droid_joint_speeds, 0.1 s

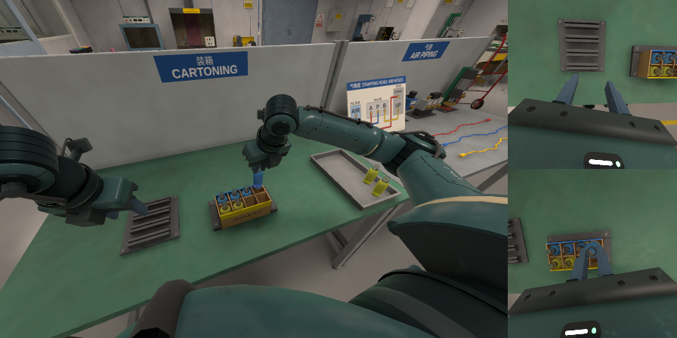R joints 70 52 -62 123 66 -96 -121, 454 -196 165, 38 3 -93, 8 -100 0, 17. L joints 93 48 -84 128 -102 87 66, 412 136 184, 33 -8 -94, -25 -97 0, 50. Torso joints 361. Base. Head -23 41. Camera 107 -33 497, 69 -29 -66, -39 -92 0

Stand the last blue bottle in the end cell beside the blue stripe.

[-0.09, 0.04, -0.02, -0.07, 0.01, 0.10, -0.08, 1.00, 0.00, 0.00, 0.00, 0.00, 0.00, 0.00, 0.00, 0.55, 0.000, 0.000, 0.000, 0.00, 0.00, 0.00]
